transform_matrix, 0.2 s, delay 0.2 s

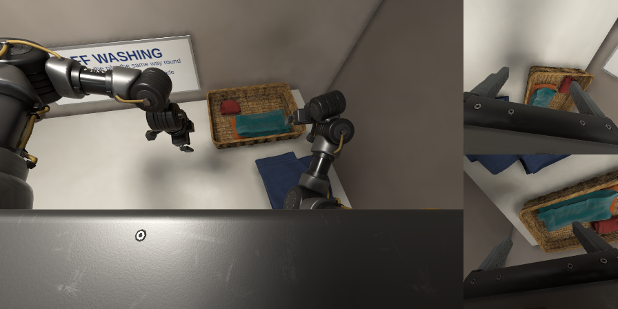R 557 -284 234, 41 -5 -91, -3 100 -7, 110. L 491 166 245, 34 -6 -94, 93 16 33, 110. Base. Head 0 63. Camera 114 -1 818, 45 0 -89, 0 -100 0
right matrix: -0.913 -0.026 0.408 0.557 -0.051 0.997 -0.049 -0.284 -0.405 -0.066 -0.912 0.234; gripper: 0.110
left matrix: -0.133 0.930 0.342 0.491 0.985 0.161 -0.055 0.166 -0.107 0.330 -0.938 0.245; gripper: 0.110
base: 0.000 0.000 0.000
head: 0.000 1.099

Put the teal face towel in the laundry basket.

right matrix: -0.912 -0.026 0.408 0.557 -0.051 0.997 -0.050 -0.284 -0.406 -0.066 -0.911 0.235
left matrix: -0.133 0.930 0.342 0.490 0.985 0.161 -0.056 0.167 -0.107 0.330 -0.938 0.245
base: -0.093 -0.002 0.031
head: -0.002 1.098
